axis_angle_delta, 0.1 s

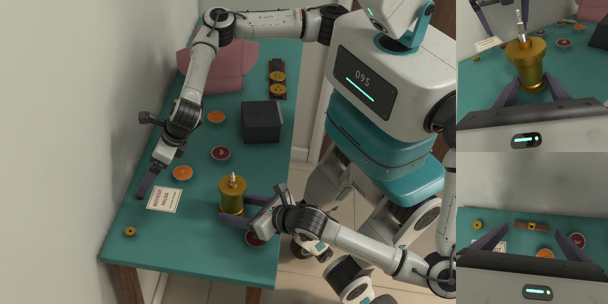R 619 -224 59, 32 -29 -90, -68 -73 0, 128. L 466 -38 19, 32 -81 -50, -93 -37 0, 69. Base. Camera 859 625 1025, -34 -61 -72, -88 48 1

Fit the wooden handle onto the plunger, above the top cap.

right position: 0.3 -0.3 -0.9
left position: 0.0 0.0 0.0; rotation: -0.26 0.04 -0.96 0.1; gripper: 5.9
base: 0.0 0.0 0.0
